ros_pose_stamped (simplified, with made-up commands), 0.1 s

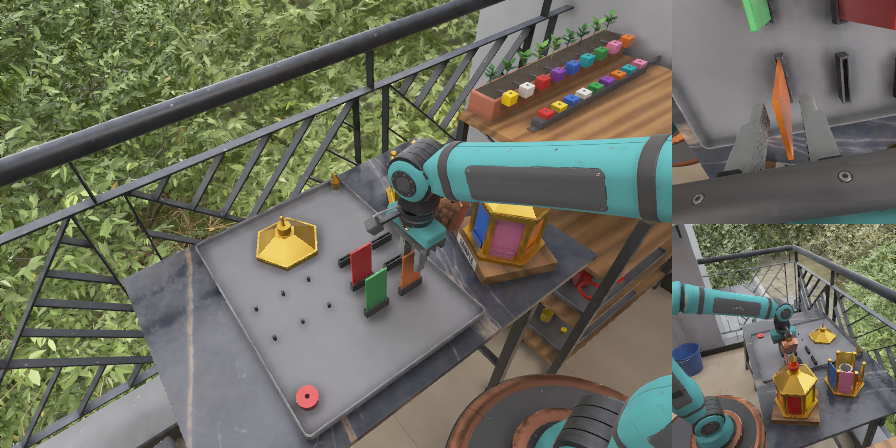R 461 165 822, 0 0 -100, 98 17 0, 28. Camera 5 480 1479, 67 -24 -71, -40 -91 -8
pose: {position: {x: 0.4606, y: 0.1646, z: 0.8224}, orientation: {x: -0.643, y: -0.766, z: -0.001, w: 0.001}}
gripper: {position: 0.0281}

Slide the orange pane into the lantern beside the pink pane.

pose: {position: {x: 0.4608, y: 0.1646, z: 0.8223}, orientation: {x: -0.643, y: -0.766, z: -0.001, w: 0.001}}
gripper: {position: 0.0001}
